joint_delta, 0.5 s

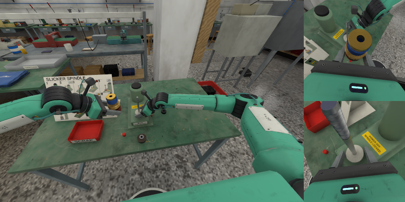R joints 73 36 -90 106 -115 40 11, 603 0 80, 32 62 -71, 89 -45 1, 64. L joints 84 60 -81 132 -100 48 12, 498 107 242, 34 -65 -67, -89 -46 0, 53. Torso joints 634. Base. Head -9 43. Camera 138 -12 610, 72 -11 -68, -15 -99 0

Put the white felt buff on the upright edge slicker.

R509522506525512509497506 L500500500501500500501490 B500500500
